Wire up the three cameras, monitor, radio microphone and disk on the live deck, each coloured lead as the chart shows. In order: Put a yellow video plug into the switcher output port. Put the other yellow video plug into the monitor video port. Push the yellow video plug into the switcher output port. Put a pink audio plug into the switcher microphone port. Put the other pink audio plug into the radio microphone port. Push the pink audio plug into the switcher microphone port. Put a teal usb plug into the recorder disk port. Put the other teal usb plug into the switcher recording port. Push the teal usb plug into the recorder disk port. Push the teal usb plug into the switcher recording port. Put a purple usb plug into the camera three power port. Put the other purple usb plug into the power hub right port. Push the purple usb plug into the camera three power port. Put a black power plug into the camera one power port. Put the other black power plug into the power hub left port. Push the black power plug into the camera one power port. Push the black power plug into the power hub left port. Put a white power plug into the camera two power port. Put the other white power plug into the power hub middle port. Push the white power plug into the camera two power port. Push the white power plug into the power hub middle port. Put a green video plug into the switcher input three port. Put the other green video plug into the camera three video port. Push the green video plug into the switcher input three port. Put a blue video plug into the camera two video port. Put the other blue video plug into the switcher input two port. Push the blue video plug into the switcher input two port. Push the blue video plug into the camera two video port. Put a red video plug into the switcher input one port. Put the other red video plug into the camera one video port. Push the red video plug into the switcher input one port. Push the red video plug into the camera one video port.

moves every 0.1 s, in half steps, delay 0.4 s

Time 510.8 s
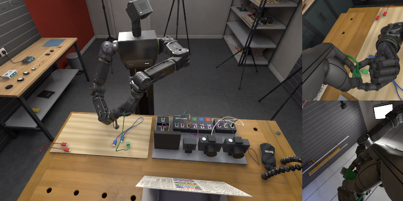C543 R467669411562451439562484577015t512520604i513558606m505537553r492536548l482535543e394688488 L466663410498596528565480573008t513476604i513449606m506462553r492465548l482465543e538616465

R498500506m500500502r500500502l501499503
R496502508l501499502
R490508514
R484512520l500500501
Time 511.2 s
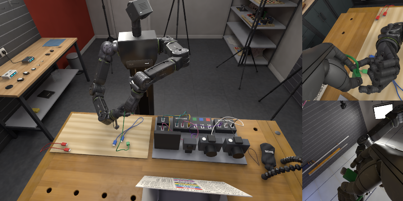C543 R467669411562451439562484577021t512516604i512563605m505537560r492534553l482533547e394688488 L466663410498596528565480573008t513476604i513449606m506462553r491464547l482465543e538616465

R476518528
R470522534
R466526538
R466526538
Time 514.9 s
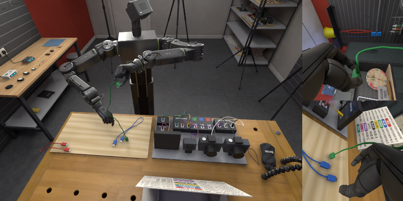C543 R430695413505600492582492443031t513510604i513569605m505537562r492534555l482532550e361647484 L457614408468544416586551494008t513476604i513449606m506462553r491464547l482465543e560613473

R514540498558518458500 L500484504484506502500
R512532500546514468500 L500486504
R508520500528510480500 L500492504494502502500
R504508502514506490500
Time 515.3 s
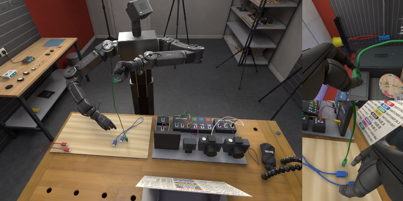C543 R433702413529592525575495434031t513510604i513569605m505537562r492534555l482532550e366653480 L456610407463532413585550483008t513476604i513449606m506462553r491464547l482465543e560616472

R502502502
hold
hold
hold
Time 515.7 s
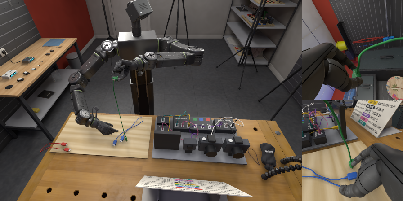C543 R435707413548574546568501427031t513510604i513569605m505537562r492534555l482532550e373659477 L456607407461526412584549477008t513476604i513449606m506462553r491464547l482465543e560618472

hold
R504494492492514498500
R508492480482532496500
R518494464470552492500e468504536
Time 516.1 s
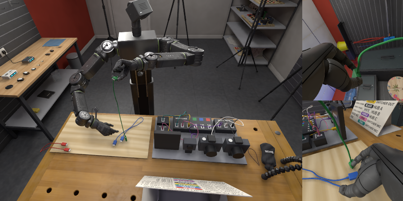C543 R435708413550573547567502426031t513510604i513569605m505537562r492534555l482532550e374660477 L456607407460525412584549477008t513476604i513449606m506462553r491464547l482465543e559618472

R528500458464564490500
R540516464466556490500
R546530478476542492500 L504498502
R538528490486524494500
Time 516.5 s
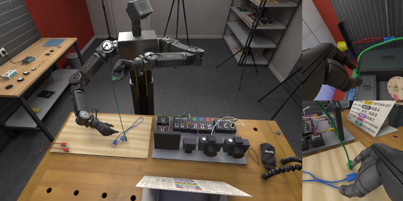C543 R436708411553574542563499422031t513510604i513569605m505537562r492534555l482532550e372660478 L456607407460525412584550477008t513476604i513449606m506462553r491464547l482465543e559618472

hold
hold
hold
hold
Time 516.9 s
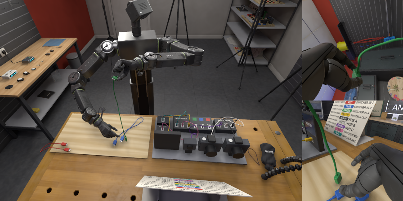C543 R441710404565575512537482409031t513509604i513569605m505537562r492534555l482532550e369662483 L456607408460525412584549477008t513476604i513449606m506462553r491464547l482465543e560618472

R502498502
R508504502t500506500i500495500
R516514502
R524526504498500502500i500495500
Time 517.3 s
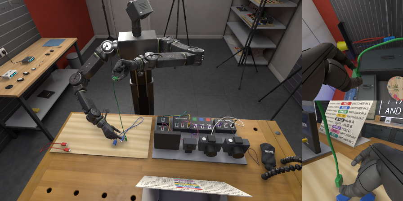C543 R444712403566575506532479408031t513509604i513569605m505537562r492534555l482532550e370664483 L456607407460525412584550477008t513476604i513449606m506462553r491464547l482465543e560618472

R532534504t500504500i500495500
R534536504498498502500t500504500i500495500
R532532504i500495500
R524522504t500503500i500494500
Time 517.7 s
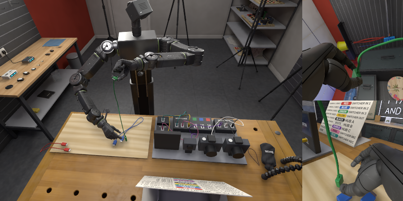C543 R445713403566575506532479408025t513513604i513565605m505537562r492534555l482532550e370664483 L456607407460525412584550477008t513476604i513449606m506462553r491464547l482465543e560618472

R514512504t500504500i500494500
Ri500494500
Rt500504500i501494500
Rt500504500i501494500
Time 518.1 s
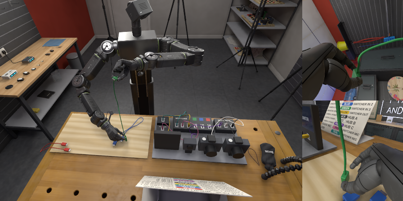C543 R449718404566575506533479408018t513518604i513560605m505537562r492534555l482532550e374668482 L456607407460525412584550477008t513476604i513449606m506462553r491464547l482465543e560618472

Rt500504500
Rt500506499i500493498
Rt501513496i502486494m500500497r500500498l500500498
Rt502519493i504480491l501500498
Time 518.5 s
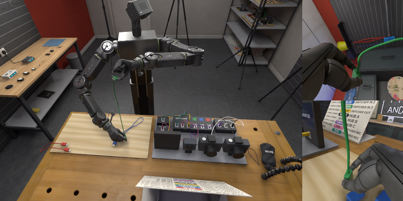C543 R451720404566575506533479408011t513521604i513553606m505537562r492534555l482532550e376669482 L456607407460525412584550477008t513476604i513449606m506462553r491464547l482465543e560618472

Ri504482492r500500497
Rt502521493i504481492m500500497l501500498
Rt502520494i502481492r500500498
Rt504519494m500500497r500500498l500500498
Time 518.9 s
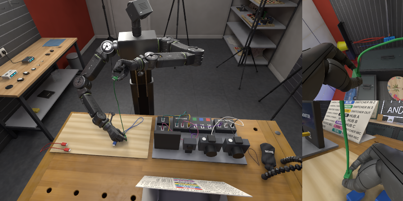C543 R451720404566575506533479408009t513522605i513550606m505537562r492534555l482532550e376669482 L456607407460525412584550477008t513476604i513449606m506462553r491464547l482465543e560618472

hold
Rm500500498r500500498l500500498
hold
Rm500500498r500500498l500501498
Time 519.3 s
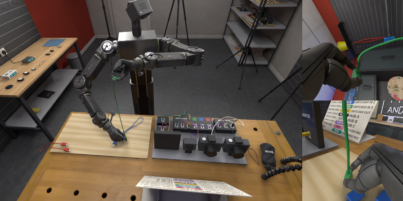C543 R451720404566575506533479408008t512523604i513550605m505537557r492534552l483532547e376669482 L456607407460525412584550477008t513476604i513449606m506462553r491464547l482465543e560618472

R502486504 L510504506508498502500
R502466504 L526514508520494508500
R502436504m500501498r499501499l500501499e476450486 L548526512538488516500
R504408504496498504500 L570536515554482524500e550516526
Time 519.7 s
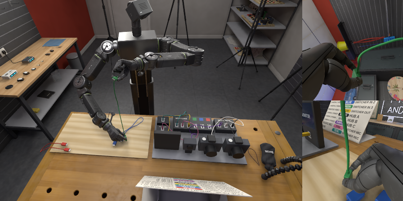C543 R451720404566575506533479408008t513523604i513550605m505537555r492533550l483533545e376669482 L456607407460525412584550477008t513476604i513449606m506462553r491464547l482465543e560618472

R514392510486490514500 L584544519566478529500
R528388520472478528500 L590548519572476531500
R538392530462468538500r500501499l500501500 L592552519576474531500
R544398536454462544500 L594552517576474531500
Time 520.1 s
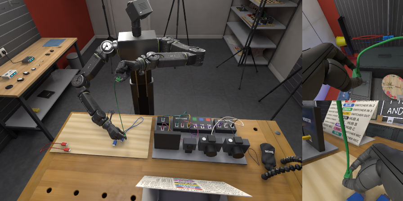C543 R451713404565575506533478408008t513523604i513550605m505538553r492534548l482534543e372663480 L461611408463536415581558489008t513476604i513449606m506462553r491464547l482465543e564620474

R544404538452460548500 L594554517578474531500
R546408538450460550500 L594554517576474531500
R546410538450460550500 L594554517578474533500e550496550
R546410538448460550500 L594556517576474533500
